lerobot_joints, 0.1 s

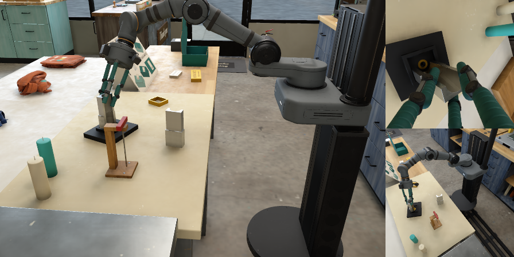R joints 7 -7 53 57 19 70 -42, 769 145 128, 24 54 -81, -18 84 50, 36. Torso joints 731. Base. Camera 374 1202 566, 8 -89 -45, -100 -8 0
{"j1.pos": 6.5, "j2.pos": -7.0, "j3.pos": 52.9, "j4.pos": 57.1, "j5.pos": 19.1, "j6.pos": 69.8, "j7.pos": -42.3, "grip.pos": 28, "t1.pos": 730.8, "forward.pos": 0.0, "left.pos": 0.0, "turn_left.pos": 0.0}

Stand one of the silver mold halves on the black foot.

{"j1.pos": 6.8, "j2.pos": -7.1, "j3.pos": 52.8, "j4.pos": 57.8, "j5.pos": 20.1, "j6.pos": 69.2, "j7.pos": -43.0, "grip.pos": 59, "t1.pos": 730.8, "forward.pos": 0.0, "left.pos": 0.2, "turn_left.pos": 0.0}
